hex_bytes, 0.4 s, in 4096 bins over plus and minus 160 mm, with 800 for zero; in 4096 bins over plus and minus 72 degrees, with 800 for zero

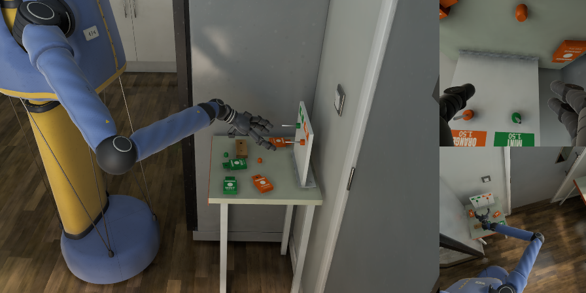R 210 937 1386, 85 53 2, -3 1 100, 119, tips 0 -72 177, 15 70 178, -15 70 178. Base. Camera 1073, 0 58 81, 100 0 0

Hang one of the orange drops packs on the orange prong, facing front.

85EA8B9717DD9627EB42F8008327F78007E87FA8007F97FD800800800
